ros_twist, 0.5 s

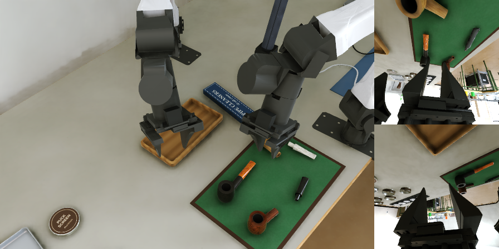R 416 17 103, 25 40 -88, -88 47 -3, 54. L 290 183 94, 44 2 -90, 1 100 3, 30. Camera 782 394 772, -49 -44 -75, -63 78 -4

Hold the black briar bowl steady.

right_twist: {linear: {x: 0.008, y: 0.175, z: -0.009}, angular: {x: 0.26, y: -0.09, z: 0.61}}
right_gripper: {position: 0.054}
left_twist: {linear: {x: -0.042, y: -0.058, z: -0.028}, angular: {x: 0.01, y: -0.25, z: 0.00}}
left_gripper: {position: 0.030}
